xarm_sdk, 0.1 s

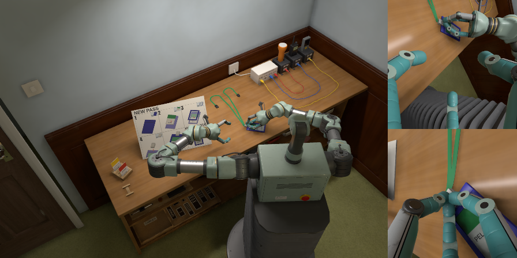R 576 101 22, 18 69 -70, -17 -68 -72, 1, tips 0 -12 148, 7 -2 145, -6 -3 146. L 401 261 170, 50 -67 -54, 32 -43 84, 81, tips 0 48 147, 42 -24 147, -42 -24 147. Base. Camera -813 340 1569, 66 5 -75, 0 -100 -7
right.set_servo_cartesian([575.9, 101.4, 22.3, -134.3, -0.3, -14.6])
right.set_gripper_position(6)
right.move_thumb(0.0, -12.0, 148.5)
right.move_index(6.7, -2.0, 145.4)
right.move_middle(-6.0, -2.7, 146.0)
left.set_servo_cartesian([401.4, 261.2, 169.6, 122.8, 0.1, 36.7])
left.set_gripper_position(482)
left.move_thumb(0.0, 47.9, 146.6)
left.move_index(42.2, -24.0, 146.9)
left.move_middle(-41.9, -24.3, 146.9)
base.move(0.0, 0.0, 0.0)

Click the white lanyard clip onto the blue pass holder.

right.set_servo_cartesian([575.0, 101.4, 10.8, -135.2, 0.0, -14.7])
right.set_gripper_position(0)
right.move_thumb(0.0, -6.1, 144.5)
right.move_index(0.8, 0.1, 143.9)
right.move_middle(-1.1, 0.8, 144.3)
left.set_servo_cartesian([402.4, 261.5, 169.2, 122.8, 0.2, 36.7])
left.set_gripper_position(481)
left.move_thumb(0.0, 47.6, 146.8)
left.move_index(41.9, -24.5, 146.7)
left.move_middle(-42.1, -24.4, 146.7)
base.move(0.0, 0.1, 0.0)
